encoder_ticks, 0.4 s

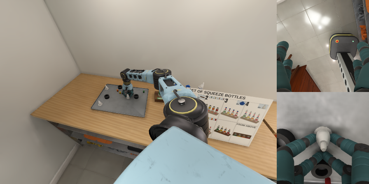R joints 63 58 -79 57 85 -72 -33, 513 -489 21, 0 0 -100, 85 52 0, 18, tips 19 -17 131, 19 18 131, -19 5 130, -19 -6 130. L joints 105 70 -94 103 -83 98 -57, 454 342 265, 0 0 -100, 0 -100 0, 112, tips 19 66 131, 19 -66 131, -19 -66 131, -19 66 131. Torso joints 781. Base. Head -54 44. Camera 102 -67 624, 41 -58 -70, -81 -58 0
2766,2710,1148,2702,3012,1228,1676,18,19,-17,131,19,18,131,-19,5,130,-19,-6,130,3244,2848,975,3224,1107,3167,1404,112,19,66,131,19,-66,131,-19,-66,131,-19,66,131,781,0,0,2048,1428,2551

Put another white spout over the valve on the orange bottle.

2781,2817,1164,2840,3015,1186,1709,3,19,-8,127,19,3,125,-19,-8,124,-19,6,124,3244,2849,975,3227,1108,3168,1405,112,19,66,131,19,-66,131,-19,-66,131,-19,66,131,781,0,0,2048,1430,2551
